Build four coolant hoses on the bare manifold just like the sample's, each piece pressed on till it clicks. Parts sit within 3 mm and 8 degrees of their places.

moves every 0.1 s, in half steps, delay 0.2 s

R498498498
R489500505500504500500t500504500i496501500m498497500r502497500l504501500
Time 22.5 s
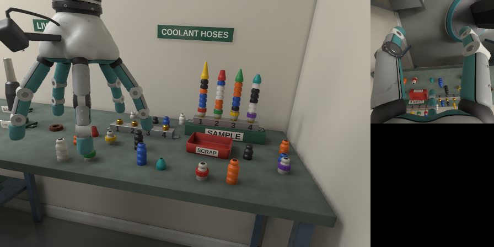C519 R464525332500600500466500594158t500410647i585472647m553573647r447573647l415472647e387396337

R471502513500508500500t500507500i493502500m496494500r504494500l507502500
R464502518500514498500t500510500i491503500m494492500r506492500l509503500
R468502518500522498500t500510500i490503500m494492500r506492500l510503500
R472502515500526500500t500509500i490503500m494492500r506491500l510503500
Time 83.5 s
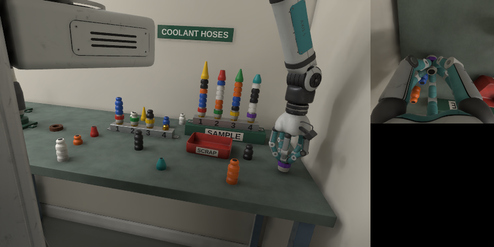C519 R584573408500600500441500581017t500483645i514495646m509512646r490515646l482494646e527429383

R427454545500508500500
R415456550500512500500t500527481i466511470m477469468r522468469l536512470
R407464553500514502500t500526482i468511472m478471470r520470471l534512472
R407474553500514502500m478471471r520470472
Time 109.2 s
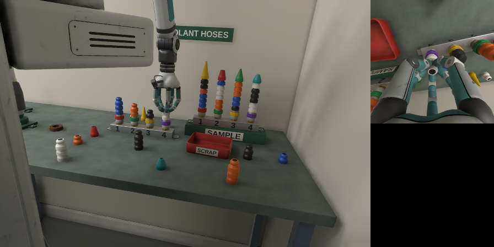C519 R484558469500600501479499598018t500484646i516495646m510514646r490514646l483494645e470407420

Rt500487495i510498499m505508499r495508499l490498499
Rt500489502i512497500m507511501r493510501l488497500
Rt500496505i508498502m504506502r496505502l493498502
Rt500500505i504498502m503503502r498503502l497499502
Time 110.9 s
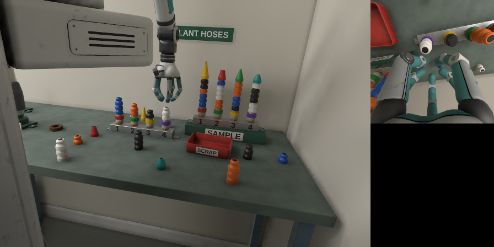C519 R483551483500600499473501596030t500476645i521493644m513518644r487518644l479493644e468409422

R497568547i503499501l498499501
R498562534502496500500
R498552520
R499538510
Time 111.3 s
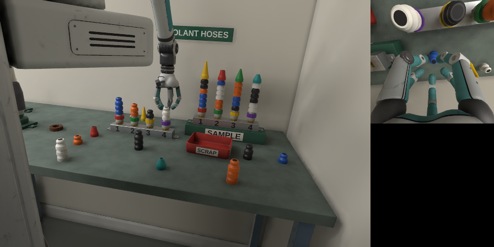C519 R483565495500600499468501595040t500472647i526492647m516523647r484522647l474491647e468425431

R500520502
hold
hold
hold
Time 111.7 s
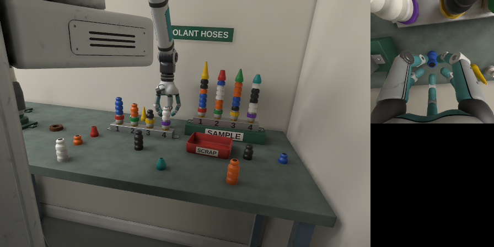C519 R483571497500600500468500595040t500472647i527492647m516523647r484522647l474491647e468430433

R500522498t500502500i497501500m499498500r501498500l502501500
R502542498t500506500i494502500m497495500r503495500l505502500
R502532496
Rt500506500i494502500m496495500r504495500l505502500
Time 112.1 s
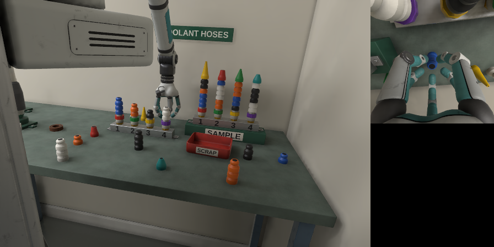C519 R483576497500600500468500595036t500474647i525492647m516521647r485521647l475492647e469434434

Rt500506500i494502500m496495500r504495500l505502500
Rt500506500i494502500m496495500r504495500l505502500
Rt500506499i493502499m496495499r504495499l505502499
R500498498t500501499i498500499m499499499r501499499l506502500
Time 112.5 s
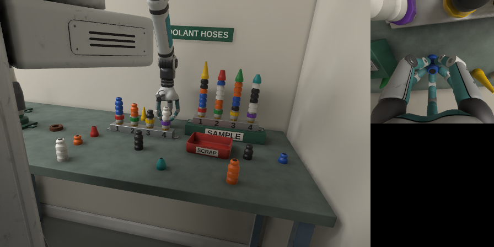C519 R483577497500600500468500595023t500481647i518494648m512516647r488516648l481494647e469435434

Rt500509495i487504493m493490493r508489493l511503494
Rt500523485i469510476m481473477r520473476l530509478
Rt500534473i456514457m473463458r527462457l542513458
Rt500536470i454515450m472461452r528461451l544514453
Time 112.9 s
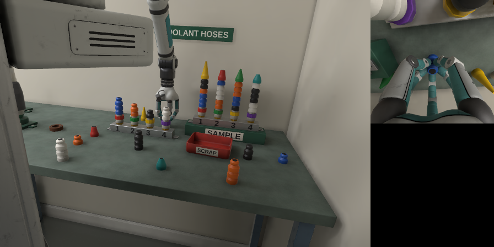C519 R483577497500600500468500595019t500484646i516495647m511515646r490514647l484495647e469435434

Rl544515452
Rt500535471l544516452
R500494498m473461453
R500478496
R497458492
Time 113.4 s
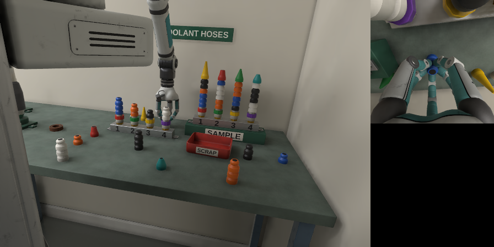C519 R483577497500600500468500595018t500485646i516495647m510514646r489514647l484494646e469434434

R490440483
R482432470
R475426459500498500500
R470422451
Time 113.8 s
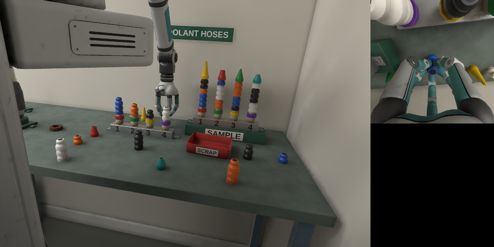C519 R481567495500600500468500595018t500485646i516495647m510514646r490514647l484494646e467423430

R467420445500496500500
R465426442500494500500r529461451l544517451
R463446440
R465470442498496502500
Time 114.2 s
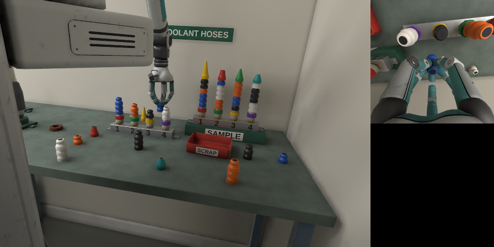C519 R475551484501600501466499594018t500485646i516495647m510514646r490514647l484494646e462405420

R472496453
R480512468
R490512485
hold
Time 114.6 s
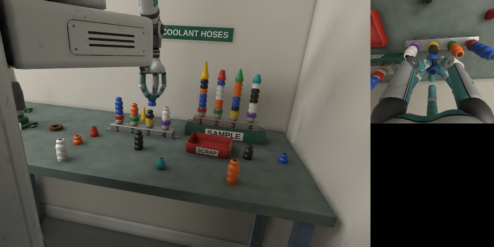C519 R468546473500600501463499593018t500485646i516495647m510514646r490514647l484494646e459400416

hold
hold
R502508496
R500518496
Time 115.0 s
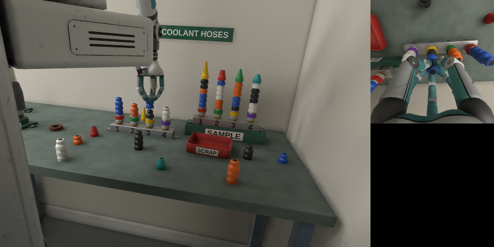C519 R467548472500600500463500593018t500485646i516495647m510514646r490514647l484494646e459400416

R500520496t500534472r529461451l544518450
R500516498
R502514496
R500516496
